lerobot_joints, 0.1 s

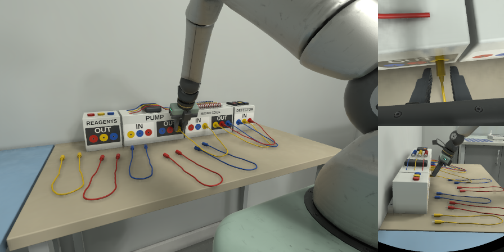R joints -14 49 -21 92 48 17 -37, 720 -10 844, 49 -2 -87, -4 -100 0, 26. Torso joints 498. Camera -57 323 1072, 87 -42 -25, -44 -90 1
{"j1.pos": -13.9, "j2.pos": 48.7, "j3.pos": -21.0, "j4.pos": 91.5, "j5.pos": 48.0, "j6.pos": 16.9, "j7.pos": -37.3, "grip.pos": 24, "t1.pos": 498.0}

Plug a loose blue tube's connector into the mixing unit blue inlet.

{"j1.pos": -13.3, "j2.pos": 44.2, "j3.pos": -20.2, "j4.pos": 95.9, "j5.pos": 47.1, "j6.pos": 16.7, "j7.pos": -39.2, "grip.pos": 24, "t1.pos": 498.1}
